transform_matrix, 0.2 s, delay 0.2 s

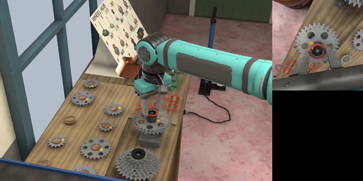R 557 -218 123, 0 0 -100, 62 78 0, 42. Base. Camera 262 747 896, 28 -77 -57, -94 -34 0
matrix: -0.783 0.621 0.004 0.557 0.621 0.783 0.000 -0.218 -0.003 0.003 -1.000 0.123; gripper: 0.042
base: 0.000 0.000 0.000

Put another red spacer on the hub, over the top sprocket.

matrix: -0.783 0.621 0.005 0.557 0.621 0.784 0.000 -0.218 -0.003 0.003 -1.000 0.106; gripper: 0.030
